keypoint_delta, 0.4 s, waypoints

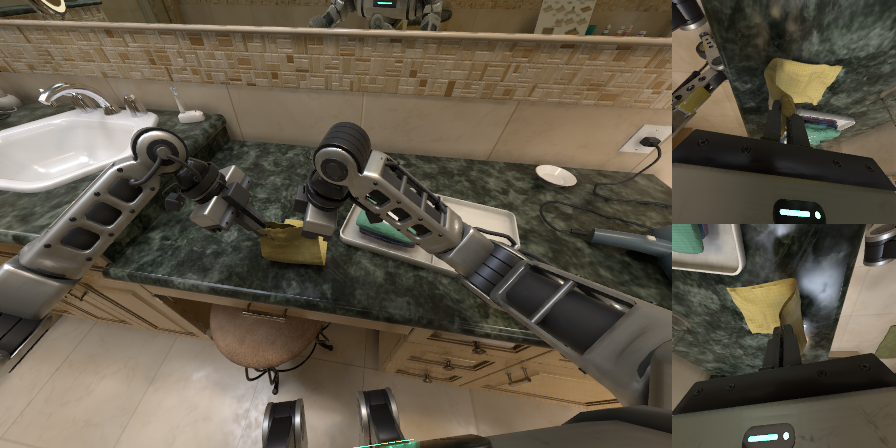R -51 355 301, -28 94 19, -9 17 -98, 2. L -151 357 312, 48 88 6, 19 -18 97, 9. Base. Head -6 48. Camera 462, 0 74 67, 100 0 0

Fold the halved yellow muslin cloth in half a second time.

R502498514500502493499501484 L502498515497503483499498491 B500500500
